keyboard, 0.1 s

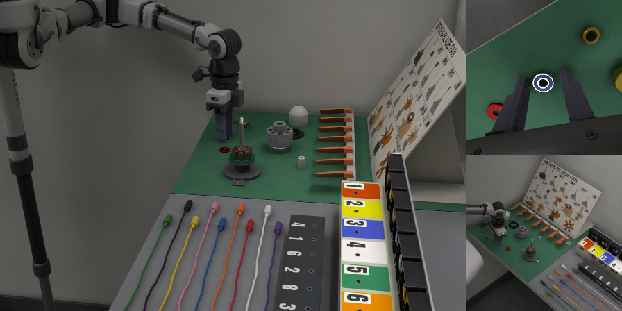R -29 601 1439, -1 100 0, 41 1 91, 36. Base. Camera 1437, -1 42 91, 100 1 0

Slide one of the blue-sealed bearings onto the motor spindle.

> f1
